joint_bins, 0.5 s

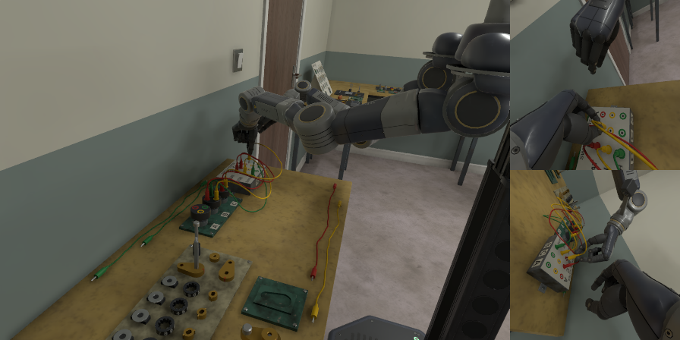R joints 27 45 -6 61 65 -84 -104, 643 -259 959, 57 19 -80, 13 94 32, 8, tips 15 30 124, 15 63 125, 6 44 74, -10 40 66, -21 39 59. L joints -11 73 -62 31 75 -54 -22, 634 -133 919, -6 -4 -100, -57 82 0, 0, tips 15 -38 124, 17 -56 125, 7 -45 64, -10 -42 57, -22 -41 52. Torso joints 601. Base. Camera 268 914 1333, 28 -87 -40, -94 -33 6

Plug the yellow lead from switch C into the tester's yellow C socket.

128 128 128 128 128 128 128 24 128 128 128 128 128 128 128 128 128 128 128 128 128 128 128 128 128 128 128 128 128 128 1 128 128 128 128 128 128 128 128 128 128 128 128 128 128 128 128 128 128 128
